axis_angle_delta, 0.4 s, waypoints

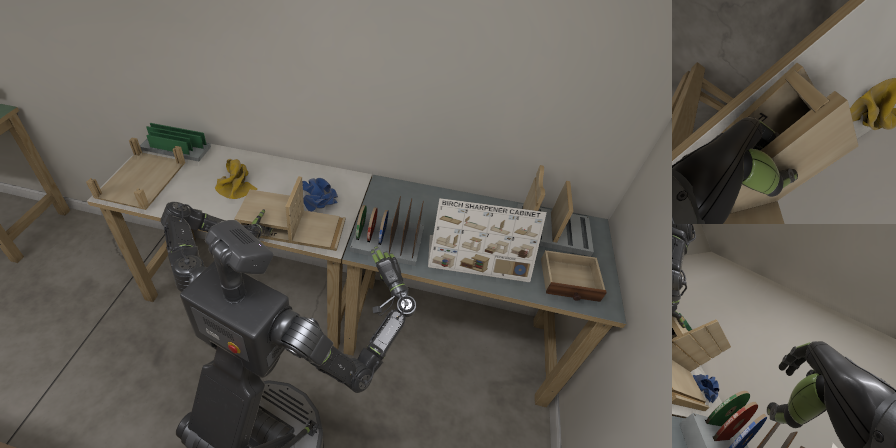R 544 -217 197, 71 63 -32, -1 46 89, 50, tips 15 14 124, 23 80 125, 6 79 125, -10 40 66, -21 39 60. L 582 370 85, 95 31 10, -7 -8 99, 13, tips 16 -28 125, 22 -56 126, 4 -56 125, -12 -55 121, -28 -52 109. Base. Camera -509 -654 1528, 60 36 -71, 52 -85 1

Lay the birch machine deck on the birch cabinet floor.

right position: 0.0 0.0 0.0; rotation: 1.00 0.06 -0.01 0.1; gripper: 5.1; thumb: 0.0 0.0 0.0; index: 0.0 0.0 0.0; middle: 0.1 0.0 0.0; ring: 0.0 0.0 0.0; little: 0.0 0.0 0.0
left position: 0.0 0.0 0.0; rotation: 0.30 -0.95 -0.09 0.2; gripper: 3.8; thumb: 0.0 1.2 -0.1; index: 0.0 -1.9 -0.1; middle: 0.0 -1.5 0.0; ring: 0.0 -1.6 0.0; little: 0.0 -1.9 0.0
base: 0.0 0.0 0.0
